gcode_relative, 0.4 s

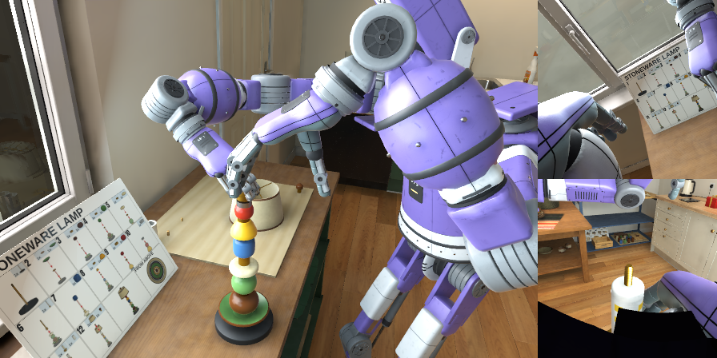R 481 5 370, -49 -11 -87, -21 98 0, 50, tips 14 13 125, 24 78 126, 7 79 125, -10 40 66. L 493 230 482, 0 0 -100, -91 42 0, 96, tips 15 12 123, 21 -106 124, 4 -106 125, -13 -107 122. Base. Camera 675 669 722, -31 -84 -44, -94 34 3

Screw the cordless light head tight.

T1 G91 G1 X0.2 Y-0.5 Z-0.1 A0.0 B0.0 C-20.4 S33.3
T1 M100 (thumb) 1.6 12.1 -2.1
T1 M100 (index) -0.7 -3.6 -1.0
T1 M100 (middle) -1.0 -6.9 -1.9
T1 M100 (ring) 0.0 0.2 -2.9
